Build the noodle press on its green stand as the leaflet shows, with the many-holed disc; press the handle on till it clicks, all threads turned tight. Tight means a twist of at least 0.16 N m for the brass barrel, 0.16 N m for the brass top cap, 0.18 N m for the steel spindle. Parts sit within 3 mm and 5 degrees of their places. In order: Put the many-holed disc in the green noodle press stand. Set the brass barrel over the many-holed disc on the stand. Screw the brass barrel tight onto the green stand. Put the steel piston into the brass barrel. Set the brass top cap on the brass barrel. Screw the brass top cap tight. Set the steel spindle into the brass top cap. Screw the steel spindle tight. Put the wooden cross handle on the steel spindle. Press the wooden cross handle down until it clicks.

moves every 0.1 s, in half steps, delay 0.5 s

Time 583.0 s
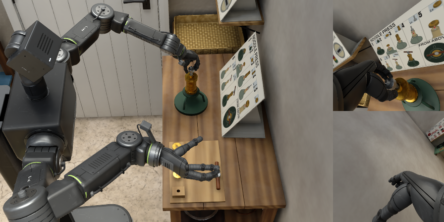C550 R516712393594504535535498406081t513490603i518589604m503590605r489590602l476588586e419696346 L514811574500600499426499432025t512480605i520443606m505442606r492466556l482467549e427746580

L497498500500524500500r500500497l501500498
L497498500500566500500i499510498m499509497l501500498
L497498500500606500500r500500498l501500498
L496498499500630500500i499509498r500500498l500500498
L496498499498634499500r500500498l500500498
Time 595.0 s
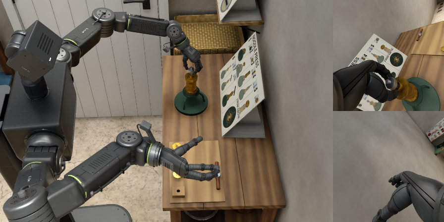C550 R515711393594504535535498406081t513490603i518589604m503590605r489590602l476588586e419696346 L514812575498600501406497534032t513483604i520439605m506438605r492467550l482468545e421747582

L499496502504388498500t500495500
L498496499503432500500t500496500i500505500m500505500
L498498499503472500500t501501500i500505500m499500500
Li500503500
Lt501493498i499501499m500502499r500500499
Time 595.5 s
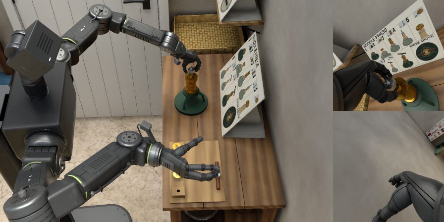C550 R516711393594504535535498406081t513490603i518589604m503590605r489590602l476588586e419695346 L514812574499600499415498447029t512481604i520440605m505440605r492467555l482468549e424749581

L496498499t501487497i499504498m500506498r500500497l501499498
L496498499500528500500t501492499i499503499m500504499e486492510
L497498500500572500500i499504499
L497498500500612500500t500492498i499505499m500504499r500500498l500500498
L496500499499632502500t500490498i499506499r500500498
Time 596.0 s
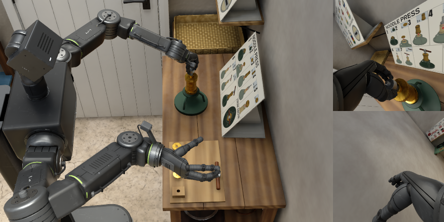C550 R516712393594504535535498406081t513490603i518589604m503590605r489590602l476588586e419696346 L514812574500600500443500418024t513480604i520444606m505442605r492467556l482468550e429750578

L496500499500632500500t500489497m500505498r500500498l500500498
L497500500498626499500t500488497i499508498m500506498r500500498l500500498
L499500502500618497500t500487496i499509497m500508497r500500498
L499498502500616497500r500500498l500499498
L499498502500618497500i499508498r500499498e551522477
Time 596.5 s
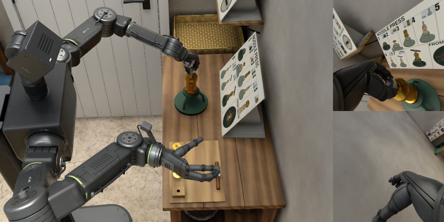C550 R515711393594504535535498406081t513490603i518589604m503590605r489590602l476588586e418696346 L514812574499600500410499457022t513478604i520443605m505443605r492467552l482467547e422748582

L500498500497626498500m500507498
L500498500497628498500t500490497i499506498m500505498
L500498497497598498500t499496499i499503499m500502499
L498498496497556498500t499501500i500500499m500499500r500501501
L497498498498522499500t499501500i500499500
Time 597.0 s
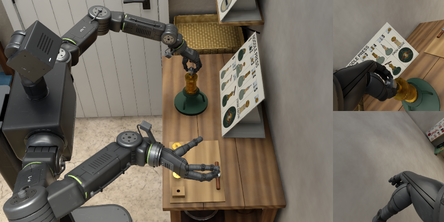C550 R516712392594504535535498406081t513490603i518589604m503590605r489590602l476588586e419696346 L514812574498600501406498535021t513477604i520444605m505443605r492467549l482466544e422750582

Lt498501500i500498500m500498500
L497498498t498502500i500498500m500497500
Lt499504500i500497500m500496500
hold
Lr500500501l500501502
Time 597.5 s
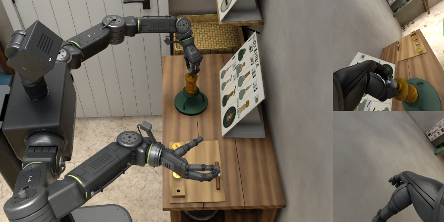C550 R516712393594504535535498406081t513490603i518589604m503590605r489590602l476588586e419696346 L514812574500600500451500587024t515479604i520443605m505443605r492466549l482466544e436754573

Li500499500r500500502l501502502
L497498500500480500500i500499500r500500504l500501504
L497498500502436501500
L496498499502398501500t499501500l500500502e416474556
L494496498500378500500m500499500r500500502l500500501
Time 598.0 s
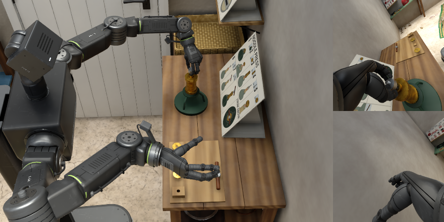C550 R516712393594504535535498406081t513490603i518589604m503590605r489590602l476588586e419696346 L514812574500600500452500588031t513483604i520439605m505438605r492467549l482466544e437754573

L494496498500378497500l500500501
L496496495498380496500l500500502
L499498494498384496500r499499501
L500498493498380496500
L500496497501372496500t500499500
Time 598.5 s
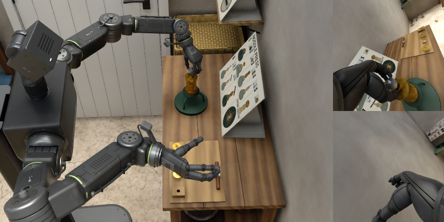C550 R516712393594504535535498406081t513490603i518589604m503590605r489590602l476588586e418696346 L514813575498600502423497564033t513483604i520438605m505438605r492467553l482467548e425751580

L500494500502364497500t500495500i499504500m500504500
L502494501502362497500
L500496500504392498500t500495500i500504500m500504500
L498498499503436500500t500496500i500504500m500504500
L498498499t500501500i500504500m500504500
